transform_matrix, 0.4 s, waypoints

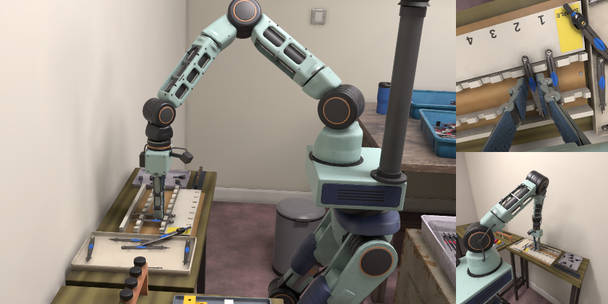R 516 59 841, 1 1 -100, 0 100 1, 18. Base. Camera 300 1355 1471, 2 -94 -33, -100 -3 4
matrix: -1.000 0.003 0.010 0.516 0.003 1.000 0.005 0.059 -0.010 0.005 -1.000 0.841; gripper: 0.018
base: 0.000 0.000 0.000

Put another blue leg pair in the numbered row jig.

matrix: -1.000 0.017 0.012 0.517 0.017 1.000 0.005 0.090 -0.012 0.005 -1.000 0.879
